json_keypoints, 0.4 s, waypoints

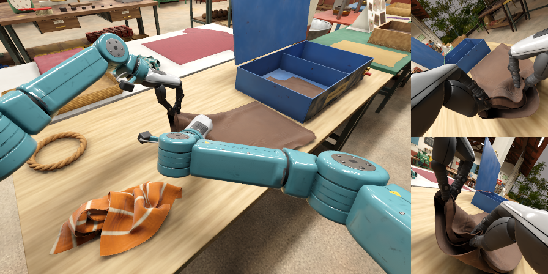R 620 26 88, 49 9 -86, 75 -55 37, 0, tips 14 37 125, 22 50 125, 6 51 126. L 687 88 141, -2 -17 -98, -52 84 -14, 0, tips 16 -36 124, 21 -49 125, 3 -47 122. Base. Head 0 42. Camera 189 0 480, 74 0 -67, 0 -100 0
{"right": {"points": [561.0, 14.6, 191.6, 612.9, 31.4, 84.2, 627.8, 20.3, 91.6], "thumb": [14.5, 37.1, 125.4], "index": [21.5, 49.7, 125.4], "middle": [5.7, 50.6, 125.6]}, "left": {"points": [689.2, 108.7, 259.0, 682.0, 96.4, 139.4, 692.3, 79.5, 142.2], "thumb": [16.4, -35.6, 124.5], "index": [21.3, -48.9, 125.2], "middle": [2.8, -46.8, 122.5]}, "base": [0.0, 0.0, 0.000], "head": [0.000, 0.735]}

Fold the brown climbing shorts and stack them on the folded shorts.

{"right": {"points": [564.0, 5.8, 220.9, 609.9, 23.6, 111.0, 625.1, 12.3, 117.4], "thumb": [21.3, 82.1, 99.8], "index": [17.6, 20.8, 108.1], "middle": [4.8, 36.3, 117.1]}, "left": {"points": [692.9, 103.7, 268.4, 685.6, 92.2, 148.7, 695.9, 75.3, 151.4], "thumb": [21.5, -78.0, 101.0], "index": [17.2, -20.4, 108.4], "middle": [5.4, -39.1, 118.4]}, "base": [0.3, -0.4, 0.000], "head": [0.000, 0.738]}
